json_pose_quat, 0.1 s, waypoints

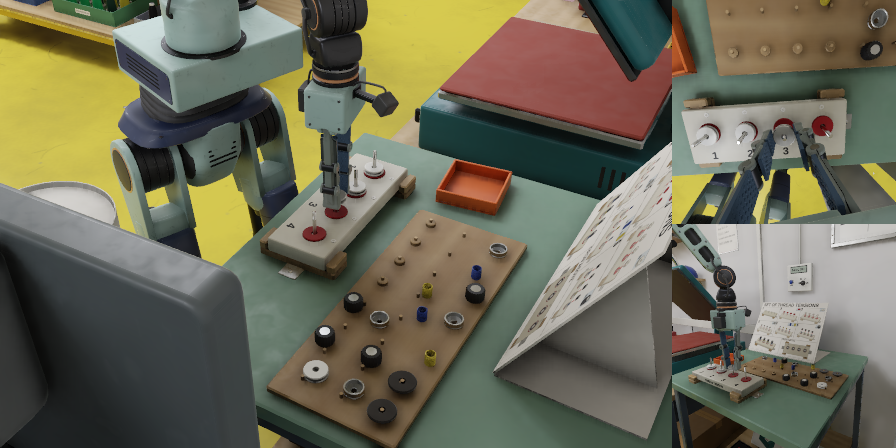R 431 -25 83, 0 -1 -100, 53 -85 0, 31. Base. Camera 1208 -640 771, -62 49 -61, 63 78 -1
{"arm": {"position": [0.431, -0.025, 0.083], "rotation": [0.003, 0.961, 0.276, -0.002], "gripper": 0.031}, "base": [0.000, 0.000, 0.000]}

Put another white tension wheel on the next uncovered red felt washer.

{"arm": {"position": [0.431, -0.025, 0.062], "rotation": [0.000, 0.960, 0.280, -0.003], "gripper": 0.025}, "base": [0.001, 0.000, 0.000]}
